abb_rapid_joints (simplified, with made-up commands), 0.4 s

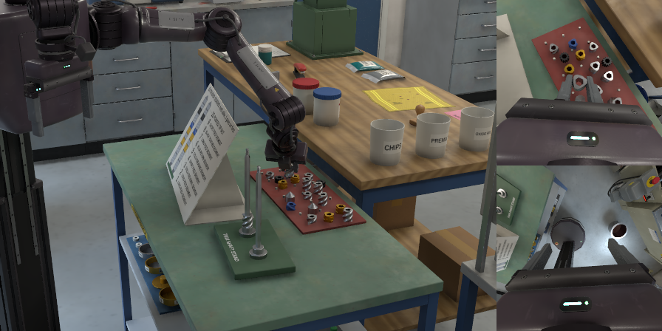R joints -19 142 48 117 -77 49 154, 395 -199 469, 0 0 -100, 0 -100 0, 110. L joints 86 52 -129 69 -78 -17 45, 412 577 98, -25 60 -76, 93 38 0, 26. Torso joints 827. Base. Camera 1398 -1026 924, -53 75 -40, 82 58 0
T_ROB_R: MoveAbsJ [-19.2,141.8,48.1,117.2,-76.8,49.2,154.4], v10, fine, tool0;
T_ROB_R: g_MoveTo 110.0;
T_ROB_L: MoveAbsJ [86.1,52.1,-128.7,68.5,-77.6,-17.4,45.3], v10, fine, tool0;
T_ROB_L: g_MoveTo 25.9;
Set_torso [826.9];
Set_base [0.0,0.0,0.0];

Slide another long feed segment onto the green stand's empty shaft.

T_ROB_R: MoveAbsJ [-19.2,141.7,48.1,117.4,-76.7,49.1,154.5], v10, fine, tool0;
T_ROB_L: MoveAbsJ [94.4,53.4,-127.5,76.8,-76.5,-18.5,35.7], v300, fine, tool0;
T_ROB_L: g_MoveTo 16.1;
Set_torso [827.9];
